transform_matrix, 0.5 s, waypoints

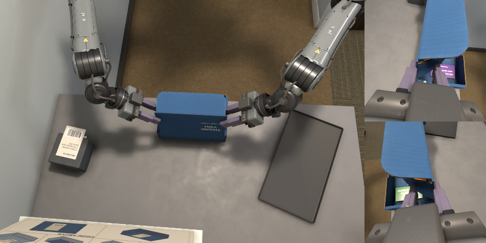R 677 -133 984, 4 77 -63, 99 5 13, 35. L 665 93 986, 12 -76 -64, -99 -4 -14, 35. Base. Camera 1019 52 1903, -33 -10 -94, -13 99 -6
right matrix: -0.137 0.990 0.045 0.677 0.633 0.053 0.773 -0.133 0.762 0.134 -0.633 0.984; gripper: 0.035
left matrix: -0.078 -0.989 0.123 0.665 -0.650 -0.044 -0.759 0.093 0.756 -0.139 -0.639 0.986; gripper: 0.035
base: 0.000 0.000 0.000

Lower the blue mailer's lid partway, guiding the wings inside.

right matrix: -0.474 0.818 0.327 0.629 0.618 0.044 0.785 -0.136 0.627 0.574 -0.526 0.955; gripper: 0.034
left matrix: -0.407 -0.815 0.412 0.617 -0.665 -0.045 -0.745 0.090 0.626 -0.577 -0.524 0.955; gripper: 0.034
